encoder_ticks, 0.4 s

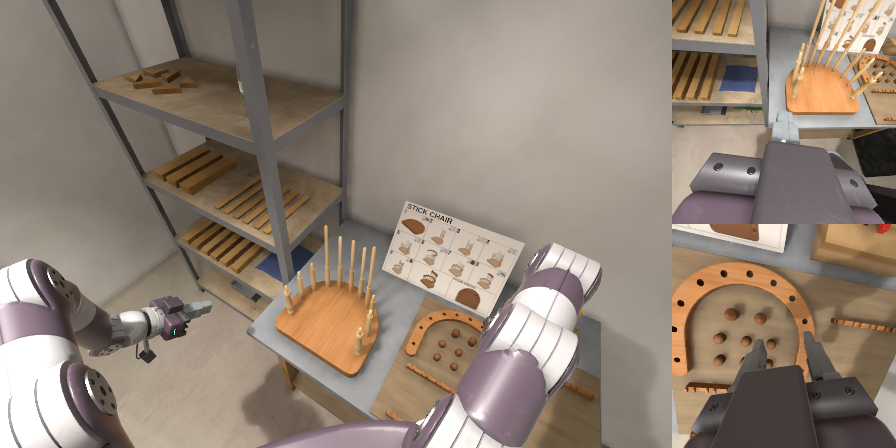R joints 55 69 9 86 -1 2 -29, 327 -575 900, 13 -19 -97, -42 -90 12, 54. L joints 28 44 26 93 -93 -54 18, 510 222 1075, 50 -65 -57, -81 -59 -3, 0. Torso joints 893. Base. Camera 23 -20 1774, 71 -16 -69, -22 -98 0
2678,2836,2152,3030,2033,2067,1713,54,2367,2549,2343,3109,994,1433,2256,0,893,0,0,2048

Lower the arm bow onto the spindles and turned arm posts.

2755,2982,2089,2838,2099,2274,1596,54,2367,2549,2343,3109,994,1433,2256,0,893,0,0,2048
